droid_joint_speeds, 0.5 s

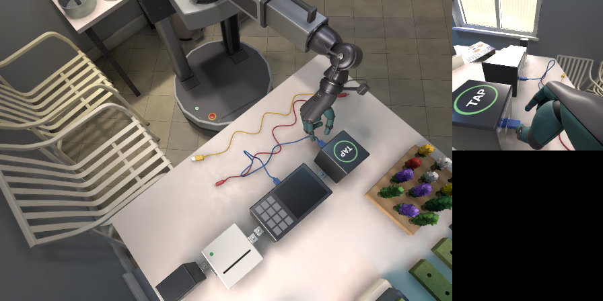R joints -12 92 141 -44 -79 120, 762 9 80, 50 -3 -86, -8 -100 -1, 14, tips 15 25 122, 15 70 123, 6 36 86, -9 31 78, -18 32 70. Torso joints 570. Base. Camera 953 -325 906, -34 8 -94, 49 87 -10

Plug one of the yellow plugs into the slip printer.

[0.00, 0.09, -0.046, 0.01, -0.07, -0.06, 0.86, 0.000, 0.000, 0.000, 0.000, 0.000, 0.000, 0.000, 0.000, 0.000, 0.000, 0.000, 0.000, 0.000, 0.000, 0.000, 0.000, 0.000, 0.000, 0.000]
